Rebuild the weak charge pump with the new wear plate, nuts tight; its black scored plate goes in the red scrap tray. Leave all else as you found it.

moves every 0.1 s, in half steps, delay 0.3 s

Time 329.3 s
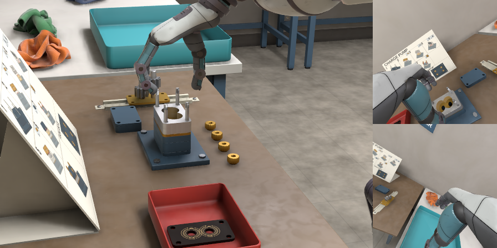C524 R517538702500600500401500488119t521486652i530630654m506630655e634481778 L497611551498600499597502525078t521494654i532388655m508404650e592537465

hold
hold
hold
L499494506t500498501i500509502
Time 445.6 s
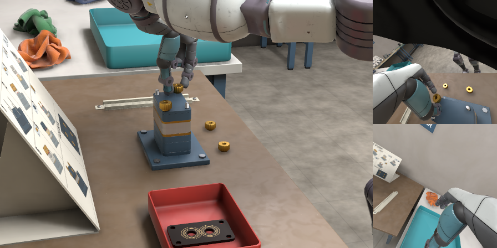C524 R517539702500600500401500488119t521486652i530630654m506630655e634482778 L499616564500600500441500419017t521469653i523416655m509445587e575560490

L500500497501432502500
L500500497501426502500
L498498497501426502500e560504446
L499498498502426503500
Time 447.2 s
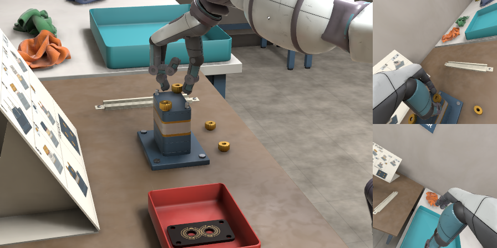C524 R517538702500600500401500488119t521486652i530630654m506630655e634482778 L499616562501600500597499474015t521467653i523417655m509446593e602568470

L501500502497426502500t500499500i500503500
L500500500496426501500t501495500i501506500
L503502500497426500500t500495500i501507500
L503500500497430500500t500499500i501507500e459530567
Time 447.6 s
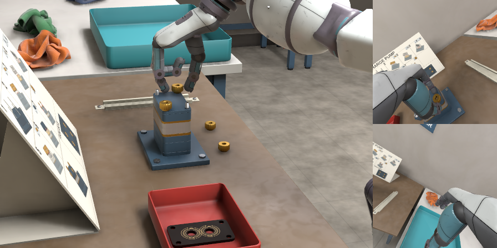C524 R517538702500600500401500488119t521486652i530630654m506630655e634482778 L499616562500600501596499526015t521467653i523417655m509446593e597575478

L501500502497436500500i501507500
L501500502496456498500t502494498i501506498
L501502502496480498500t502486497i501510496m500500496
L500502500497508500500t503481495i503516494
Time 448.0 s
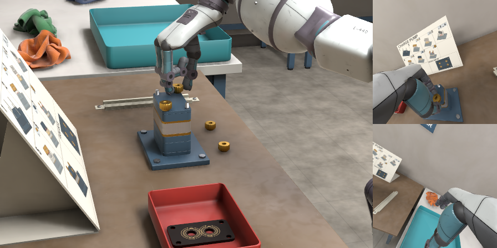C524 R517538702500600500401500488119t521486652i530630654m506630655e634481778 L499616562500600502573499569011t520466654i524424656m509446593e590582491

L500500500497532500500m500500496
L497500500500556500500i503516494m500500496e524468443
L494500499500578500500i502517494m500500496
L496500498502592499500m500500496
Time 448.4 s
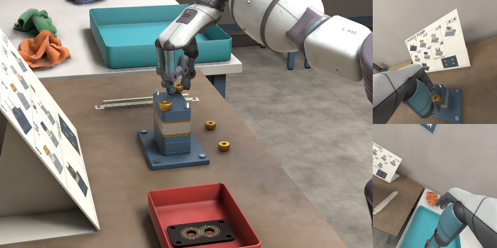C524 R517538702500600500401500488119t521486652i530630654m506630655e634482778 L499616562500600500574500568008t520464653i525425655m509446589e590582491

L497500500502594499500i502516495m500500496e548452425
L497500500503594500500
L496500501503596500500m500500496
L498500501504592499500
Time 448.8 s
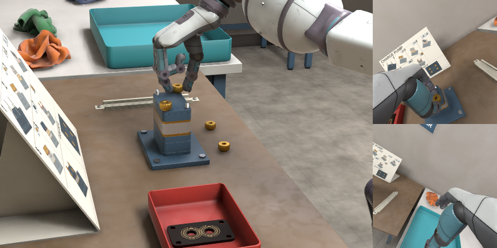C524 R517538702500600500401500488119t521486652i530630654m506630655e634482778 L499616562501600498597499522008t521464653i524425655m509445584e595576480

L498500501504586499500e505452468
L498500501504582499500m500499498e492446476
L498498501504578499500
L498498501503576498500
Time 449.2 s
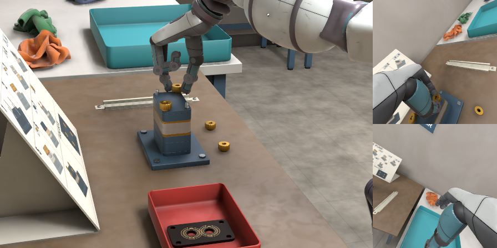C524 R517538702500600500401500488119t521486652i530630654m506630655e634482778 L498616562500600498587499452008t521463653i524425655m509445580e601564468

L500500503503578498500
L500500503503578498500
L500500503500582497500
L500500503500588497500
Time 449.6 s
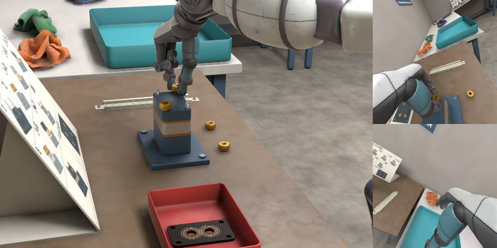C524 R517538702500600500401500488119t521486652i530630654m506630655e634482778 L498616563499600498555499416008t522463653i524425655m509444578e598558467

L501500504500594497500e431496561
L502500503500596497500
L502498503498586497500t500492498i501509497
L501498502498570497500t500499500i500501500
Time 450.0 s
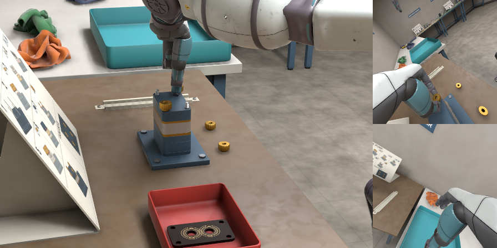C524 R517538702500600500401500488119t521486652i530630654m506630655e634482778 L498616563499600500498500400008t522463653i524424655m509444578e589559475

L501498502498548497500t500501500i500499500
hold
Lt500501500
Li500499500
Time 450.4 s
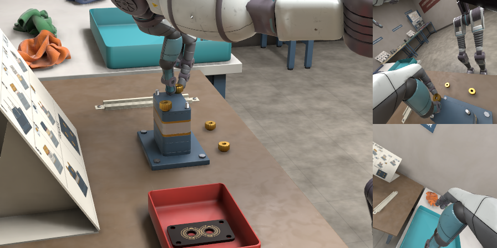C524 R517539702500600500401500488119t521486652i530630654m506630655e633481778 L498616564499600501443500418010t522465653i523423656m509444578e575557488

Lt500505500i499495500m500500501
Li499493499m500500502
Lt500503500i500495499m500501509
Lt500499500i500498500m500500507
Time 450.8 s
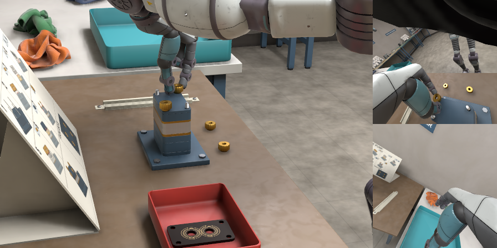C524 R517538702500600500401500488119t521486652i530630654m506630655e634482778 L499616563500600500441500419013t522467653i523421655m509444579e574557489

L500500500500488500500t500498500m500500508
L500500500500466500500i500501500m500500506e524500472
L500502497500446500500m500501505
L499500496501434502500m499500503
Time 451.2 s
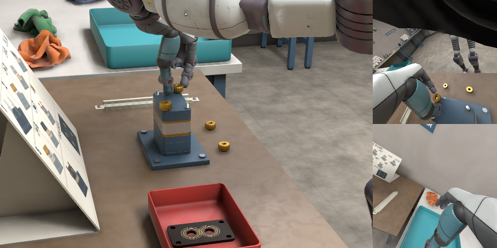C524 R517539702500600500401500488119t521486652i530630654m506630655e634482778 L498616564500600500443500418018t522468653i523415655m509445587e575557489

L499500496501428502500
L499498496501426502500m500500501e558500445
L499498498502426503500
L499500498502426503500
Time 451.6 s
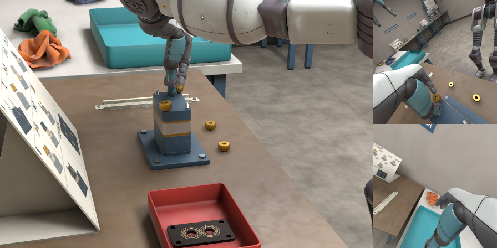C524 R517539702500600500401500488119t521486652i530630654m506630655e634482778 L498616563500600499477499403016t522468653i523416655m508446592e581558483

L502502499502426503500
L500498497501426502500
L500498497501426502500
L500500497502426503500e530498477
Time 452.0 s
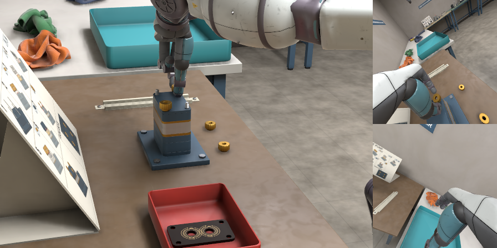C524 R517539702500600499401500488119t521486652i530630654m506630655e634482778 L498616563501600499536499407016t522468653i523416655m509446593e594558471

L500500497501426504500
L500498497500426503500
L502498499500426503500
L502500499500426503500
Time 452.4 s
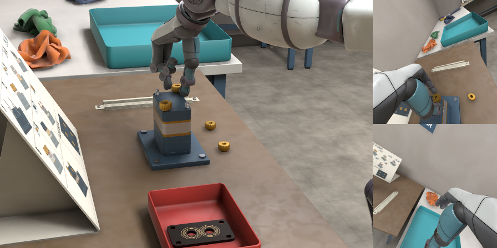C524 R517539702500600500401500488119t521486652i530630654m506630655e634482778 L498616562501600500573499432016t522468653i523416655m509446593e599557467

L502500499498424501500
L502500499498424501500
L502500499498426501500e472534542
L502500499496426501500
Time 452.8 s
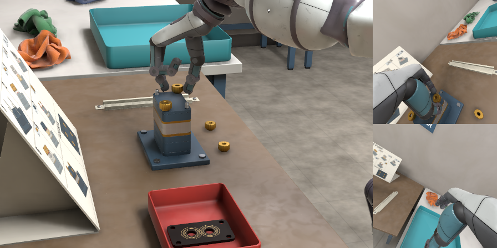C524 R517538702500600500401500488119t521486652i530630654m506630655e634482778 L499616562501600501599499485016t522468653i523416655m509446593e600565469

L502500499496426501500t500496500i500503500
L504502502497426500500t500495500i500504500e456536564
L501500502497428500500t499495500i500505500
L501500502497434500500t500501500i500505500
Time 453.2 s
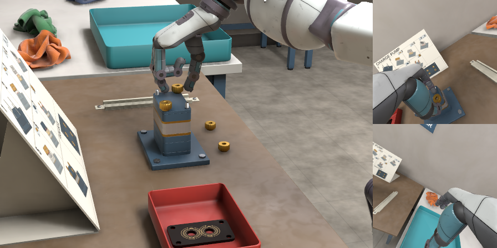C524 R517538702500600500401500488119t521486652i530630654m506630655e634481778 L499616562500600501593499536015t522467653i523417655m509446593e594572479

L501502502496452498500i501505500
L500500500496476498500i500505500
L499502498496502498500t501495499i501503499
L500502500497526500500t501488497i501508497m500500497e508482474
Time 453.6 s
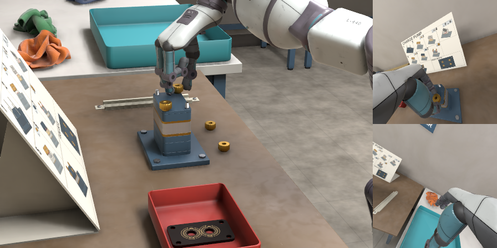C524 R517539702500600500401500488119t521486652i530630654m506630655e633481778 L499616562500600502569499573011t521466654i523423655m509446593e588579490

L500500500500552500500t501482495i502513495m500501496
L499500498500576500500t501482495i502515495m500500496
L496498498500590500500t502484496m500500496e548454422
L496498498502594499500m500500496
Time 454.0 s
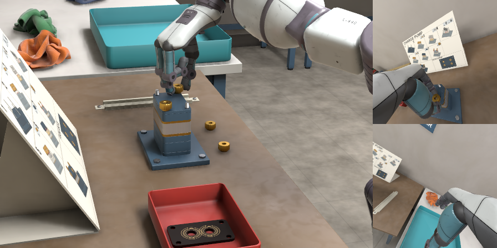C524 R517539702500600500401500488119t521486652i530630654m506630655e634482778 L499616562500600500575500566009t521464653i524424655m509446591e588578489

L496498498503594500500m500500496
L497500500504596499500m500500496e537450443
L497500500504592499500
L497500500504586499500t501484496m500500496
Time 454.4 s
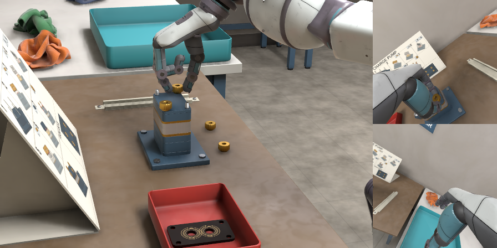C524 R517538702500600500401500488119t521486652i530630654m506630655e634482778 L499616562501600498600499509008t522464653i524425654m509446586e595569475

L498498501504580499500e497450480
L497498500504576499500
L497498500503574500500m500499498
L498498501502574499500
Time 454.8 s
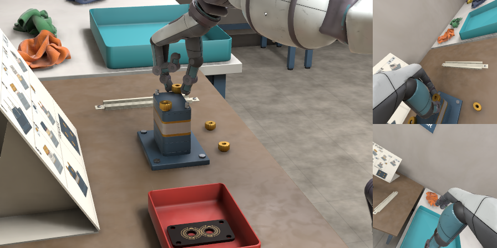C524 R517539702500600500401500488119t521486652i530630654m506630655e634482778 L499616562500600498586499448008t522464653i524424654m509446581e600560467

L498498501502576499500
L498498501502578499500
L500500503500584497500
L500500503500590497500e435500556
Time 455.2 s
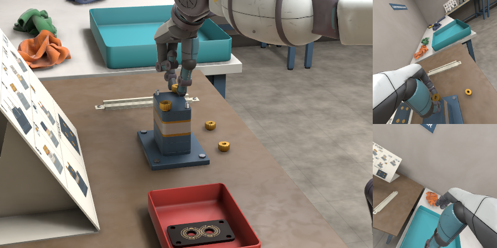C524 R517538702500600500401500488119t521486652i530630654m506630655e634481778 L498616563499600499542499409008t522463653i524424654m509445579e595554468

L500498503500594497500
L501498504499592498500t500488497i502512496
L501498504498578497500t500496499i501504499
L500498503498560497500t500501500i500499500
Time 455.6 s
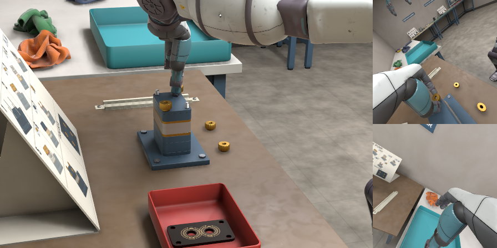C524 R517538702500600500401500488119t521486652i530630654m506630655e633481778 L499616563499600500481500402008t522463653i524424654m509445579e583555478

L500498503499534498500e469488529
L501498502499514498500i500499500
L502500499t500500499
Lt500502500i499497500
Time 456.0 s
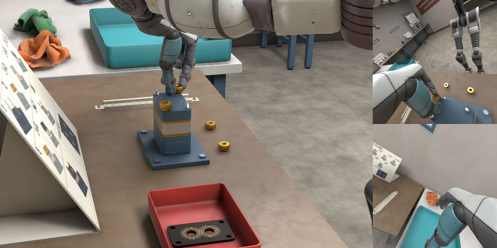C524 R517539702500600500401500488119t521486652i530630654m506630655e634481778 L499616564499600501442500419011t522465653i524423655m509445579e574554488

Lt500503500
hold
Lt500501500i500498500m500501503
Lt500499500i500498500m500500507
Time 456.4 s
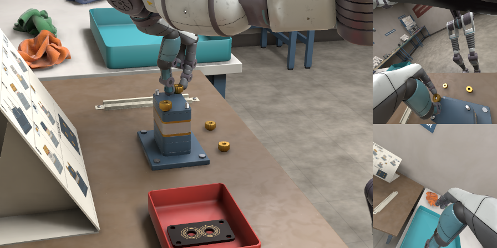C524 R517538702500600500401500488119t521486652i530630654m506630655e634482778 L499616563500600500441500419014t521467653i523420655m509445579e574553488

Lt500499500i500498500m500502509
Lm500500507
L500500500500498500500m500499505
L500500500500480500500m500500503
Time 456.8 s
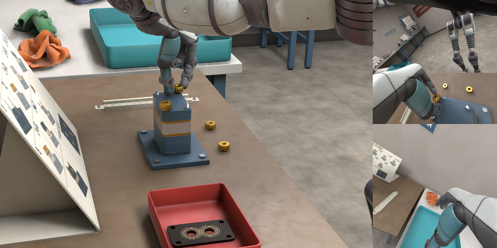C524 R517538702500600500401500488119t521486652i530630654m506630655e634482778 L499616564500600500441500419015t521468653i523418655m509446585e574553488

L499500498500456500500m499500503
L499500496500428500500
L499500496501408502500m500500502e568504432
L499498496501402502500
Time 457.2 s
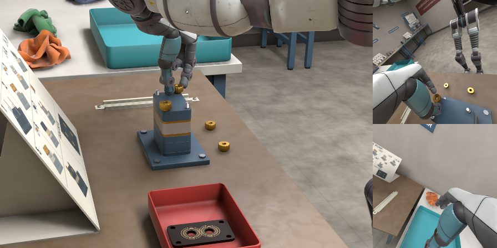C524 R517539702500600500401500488119t521486652i530630654m506630655e634482778 L499616564500600500448500414015t521467653i523417655m509446590e574554487

L499498496502404503500
L500502497502412503500
L499500498502418503500e548488455
L500498500502424503500e542508470
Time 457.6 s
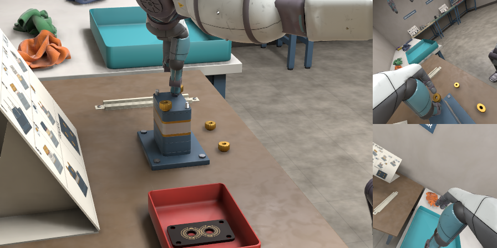C524 R517538701500600500401500488119t521486652i530630654m506630655e634482778 L498616563501600498508498400015t521467653i523417655m509446593e586554476

L502500499502424503500e547552489
L503502498501422502500e547586509
L502500496500418503500
L500500497498414504500e516556521
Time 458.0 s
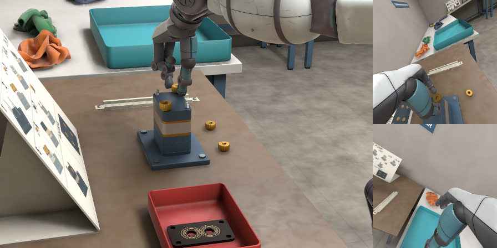C524 R517539702500600500401500488119t521486652i530630654m506630655e634482778 L498616563501600499567499425015t521467653i523417655m509446593e598557467

L500500500498412504500
L501502502498408501500
L502498499498400501500
L503500500497396502500t500496500i500504500e456554574
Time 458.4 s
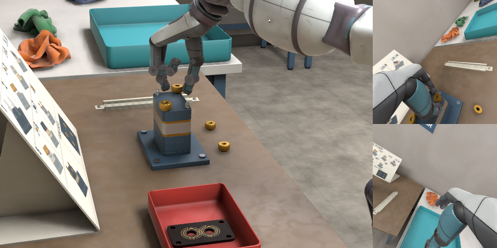C524 R517539702500600500401500488119t521486652i530630654m506630655e634482778 L499616562501600501597499476015t521467653i523417655m509446593e603570471

L504500502496396501500t500495500
L504500502496406501500t500501500i500504500
L502500503494422499500t501501500i501505500e454532578
L501500502494450499500t501501500
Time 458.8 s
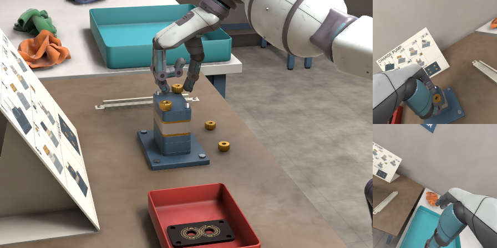C524 R517538702500600500401500488119t521486652i530630654m506630655e633482778 L499616561500600502589499545012t521466653i523420655m509446593e596581484

L500500503i500505500
L500502500497508500500t500496499i500503499
L500500500499532498500t501490498i501508497m500500497
L499500498499558498500t501485496i502513495m500501496
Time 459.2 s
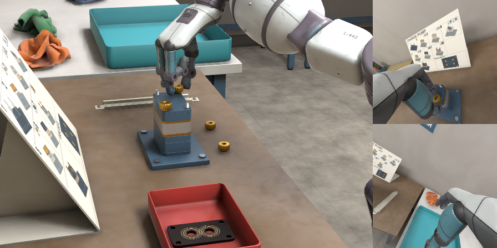C524 R517538702500600500401500488119t521486652i530630654m506630655e634481778 L499616562500600501566499575011t521467653i524424655m509446593e590586494

L497500500500580500500t501484496i503515495m500500496e540460424
L497498500501592502500m500500496
L497498500503594500500m500500496
L497498500503594500500m500500496e540448431
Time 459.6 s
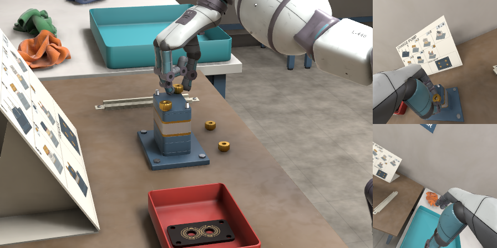C524 R517538702500600500401500488119t521486652i530630654m506630655e634482778 L499616562501600499589500546008t521464653i524425654m509447589e595581486

L498498501504596499500m500500496
L498498501504594499500
L498498501504590499500m500500496e504452466
L498498501504586499500e490448477
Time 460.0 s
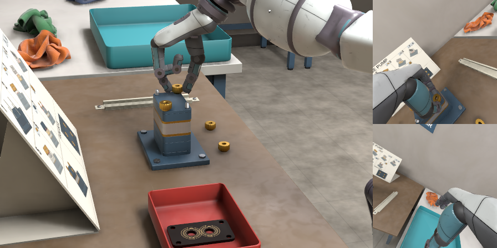C524 R517538702500600500401500488119t521486652i530630654m506630655e634482778 L498616562501600498598499481008t522464653i525425654m509446584e601571472

L498498501504582499500
L498498501504580499500m500498498
L500498503503580498500
L500498503502582499500
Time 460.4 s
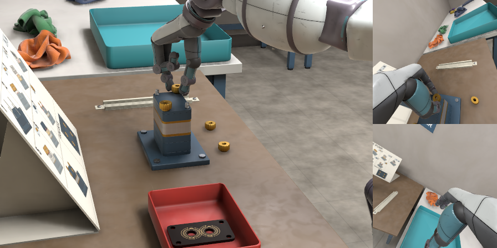C524 R517538702500600500401500488119t521486652i530630654m506630655e634481778 L498616562500600498569499428008t522464653i525424654m509446580e600561468

L501498502500586497500
L501498502500592497500
L502498503500594497500e427492562
L502498503499594498500t501488497i501513496
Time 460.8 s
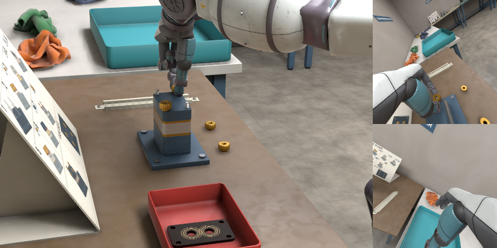C524 R517538702500600500401500488119t521486652i530630654m506630655e634481778 L498616563499600499518500402009t522463653i525424655m509444579e592561474

L501498502499582498500t501495499i501505499
L501498502498564497500t500501500i501500500
L501498502498538497500i501499500
L501498502498516497500
